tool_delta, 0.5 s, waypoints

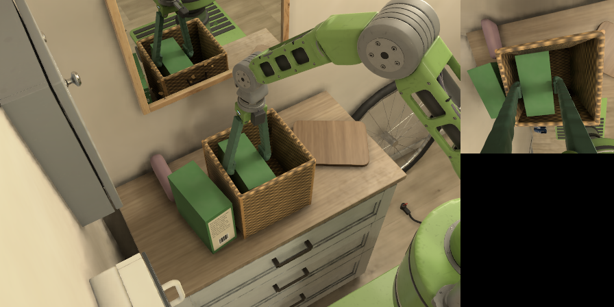R -36 1097 808, -10 99 -7, 88 12 46, 94. Camera 1307, -6 80 60, 100 8 0

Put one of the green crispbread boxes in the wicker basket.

R499493467500500500501
